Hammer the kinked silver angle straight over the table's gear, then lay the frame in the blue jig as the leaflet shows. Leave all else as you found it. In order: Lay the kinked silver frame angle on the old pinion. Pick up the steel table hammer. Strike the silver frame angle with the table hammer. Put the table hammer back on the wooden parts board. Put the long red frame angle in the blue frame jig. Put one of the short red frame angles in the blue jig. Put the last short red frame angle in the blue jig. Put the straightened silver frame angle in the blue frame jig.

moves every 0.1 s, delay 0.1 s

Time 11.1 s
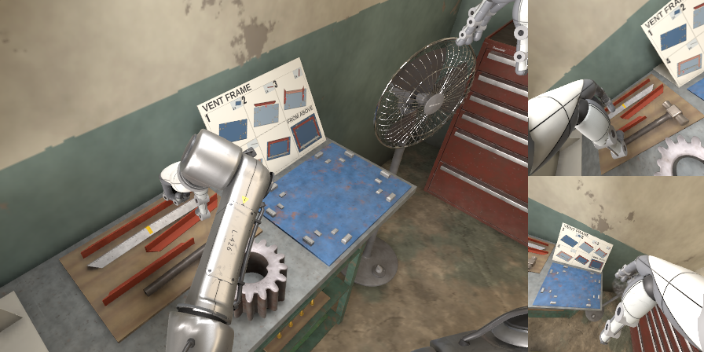C543 R596573405499600500466500594104t509490633i525612635m507613635r489613631e667540439 L462648385500600500570500429026t515478622i517420624m507453580r489457571e481626282

R526499490500504499500e517493493 L523498511500504500500 B517498521
R524499489500504500500e517493493 L522499509500504500500 B517498522
R524499490500504500500e516493493 L521499509500505500500 B517498522
R523500491500504499500e515493493 L521500510500505500500 B516498520
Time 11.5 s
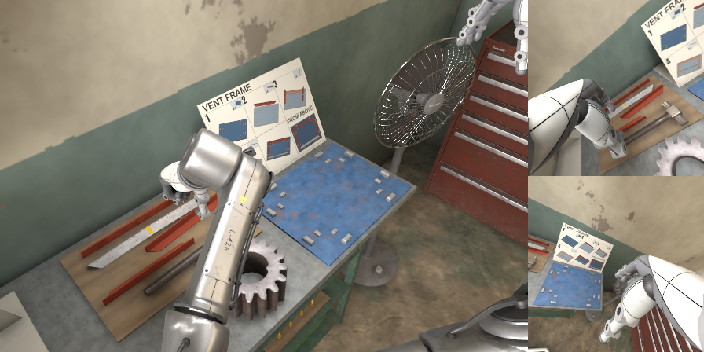C543 R597573405499600500465499594104t509490633i525612635m507613635r489613631e662537444 L462648385499600500570500429026t515478622i517420624m507453580r489457571e479627282

R522499491499504499500e515493493 L520499510500504500500 B516498520
R522499491499504500500e515494493 L520498510500504500500 B516498520
R522499491500504500500e514494493 L519499509500504500500 B515498519
R521499491500504499500e513495493 L518500508500503500500 B514498518
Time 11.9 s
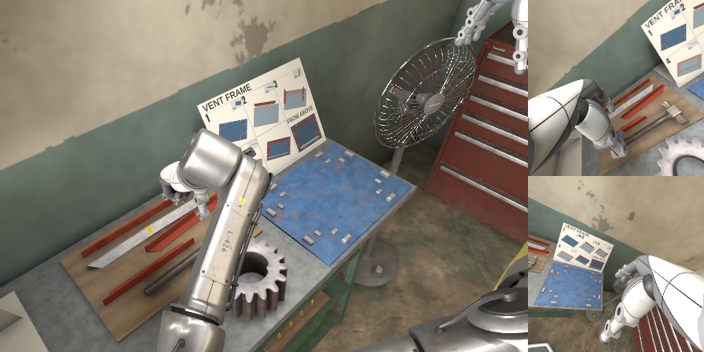C543 R596573405499600500465500594104t509490633i525612635m507613635r489613631e658533448 L462648385499600500570500428026t515478622i517420624m507453580r489457571e477628283

R520499491500504499500e512495494 L517498508500503500500 B513498517
R519499492500503500500e512496495 L517498508500503500500 B513498516
R517499493500503500500e511496495 L516499507500503500500 B512499515
R516500494500503500500e510496495 L515500507500503500500 B511499514
